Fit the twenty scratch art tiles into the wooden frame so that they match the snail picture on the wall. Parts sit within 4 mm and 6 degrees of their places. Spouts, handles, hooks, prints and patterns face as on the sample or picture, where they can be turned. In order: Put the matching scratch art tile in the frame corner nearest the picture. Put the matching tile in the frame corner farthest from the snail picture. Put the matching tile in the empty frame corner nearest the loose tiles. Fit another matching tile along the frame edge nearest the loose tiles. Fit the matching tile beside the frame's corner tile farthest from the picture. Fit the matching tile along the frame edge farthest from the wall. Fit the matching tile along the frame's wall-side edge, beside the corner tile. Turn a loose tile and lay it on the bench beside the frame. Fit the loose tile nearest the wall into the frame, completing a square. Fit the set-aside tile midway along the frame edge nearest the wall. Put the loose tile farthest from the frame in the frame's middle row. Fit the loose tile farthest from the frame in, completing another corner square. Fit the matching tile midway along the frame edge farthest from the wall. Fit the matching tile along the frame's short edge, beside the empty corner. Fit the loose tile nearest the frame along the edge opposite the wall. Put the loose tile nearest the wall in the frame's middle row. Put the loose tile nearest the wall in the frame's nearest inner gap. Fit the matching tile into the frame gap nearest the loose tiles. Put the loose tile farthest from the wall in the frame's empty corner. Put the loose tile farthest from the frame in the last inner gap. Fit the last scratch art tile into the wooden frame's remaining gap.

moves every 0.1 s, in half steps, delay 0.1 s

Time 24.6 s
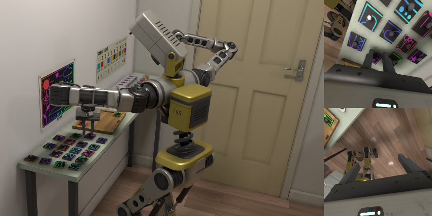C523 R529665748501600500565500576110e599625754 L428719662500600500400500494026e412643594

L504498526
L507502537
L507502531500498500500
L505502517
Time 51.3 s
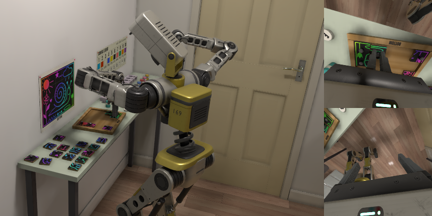C523 R529665748501600500565500576110e599625754 L454720722500600500473500404011e425647658

L503508503
L502504501500500500515
L502502499
hold
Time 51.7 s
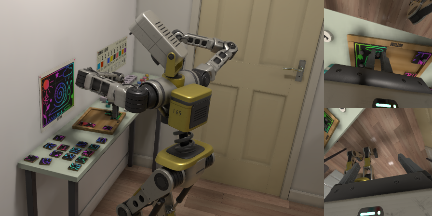C523 R529665748501600500565499576110e599625754 L454721723500600500473500404026e425648659

hold
L498496501
L498480499
L496464495500504500500
L490456482500514500500
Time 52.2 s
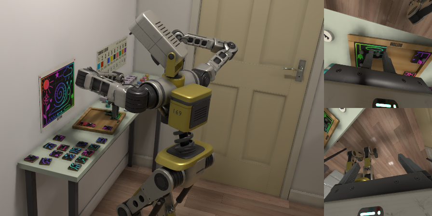C523 R529665748501600500565500576110e599625754 L454719723500600500473500404026e425647659

L482458468500526500500
L469470447500544500500
L457482429498558501500e461480428
L448492411498572501500e458488410
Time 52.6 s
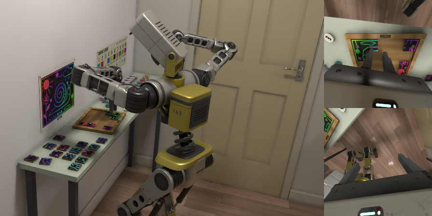C523 R529665748500600500565500576110e599625754 L449711714500600500449500414026e418641647

L442498401500582500500e459494393
L438502394500588500500
L438500394498588501500
L438500394498588501500
